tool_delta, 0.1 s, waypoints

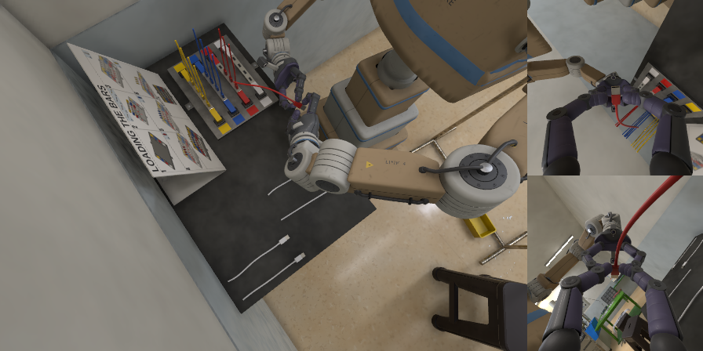R 82 647 359, 16 -36 -92, -46 80 -39, 7, tips 0 -12 145, 0 12 145. L 96 648 347, 4 51 86, -46 77 -44, 19, tips 0 18 131, 0 -18 131. Base. Camera 860, 0 97 25, 100 0 0

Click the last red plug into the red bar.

R500500490500500500493t500524487i500466479 L500501492499500499499t500500500i500500500 B500500499
